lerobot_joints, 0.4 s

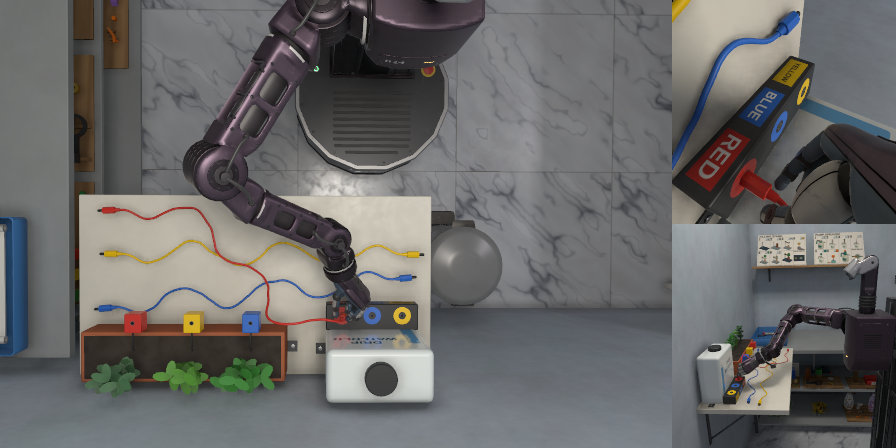R joints 95 38 -126 104 2 -41 31, 614 -118 77, 80 -36 -47, 33 93 -14, 7, tips 13 25 104, 13 53 105, 6 36 61, -8 35 53, -18 33 47. Torso joints 661. Base. Camera 399 -159 1207, 2 2 -100, 0 100 2
{"j1.pos": 95.3, "j2.pos": 37.7, "j3.pos": -125.9, "j4.pos": 103.7, "j5.pos": 1.8, "j6.pos": -41.3, "j7.pos": 30.8, "grip.pos": 8, "thumb_x.pos": 12.7, "thumb_y.pos": 25.3, "thumb_z.pos": 104.3, "index_x.pos": 13.1, "index_y.pos": 53.4, "index_z.pos": 105.1, "middle_x.pos": 5.7, "middle_y.pos": 35.8, "middle_z.pos": 60.7, "ring_x.pos": -8.2, "ring_y.pos": 34.9, "ring_z.pos": 53.0, "little_x.pos": -18.0, "little_y.pos": 33.3, "little_z.pos": 47.4, "t1.pos": 661.5, "forward.pos": 0.0, "left.pos": 0.0, "turn_left.pos": 0.0}

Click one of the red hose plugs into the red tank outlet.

{"j1.pos": 95.3, "j2.pos": 37.3, "j3.pos": -125.9, "j4.pos": 103.6, "j5.pos": 2.4, "j6.pos": -41.9, "j7.pos": 30.8, "grip.pos": 14, "thumb_x.pos": 12.7, "thumb_y.pos": 22.5, "thumb_z.pos": 104.5, "index_x.pos": 13.0, "index_y.pos": 56.0, "index_z.pos": 105.4, "middle_x.pos": 4.8, "middle_y.pos": 35.9, "middle_z.pos": 62.4, "ring_x.pos": -8.2, "ring_y.pos": 33.8, "ring_z.pos": 54.8, "little_x.pos": -18.0, "little_y.pos": 33.3, "little_z.pos": 48.7, "t1.pos": 662.1, "forward.pos": 0.0, "left.pos": 0.0, "turn_left.pos": 0.0}
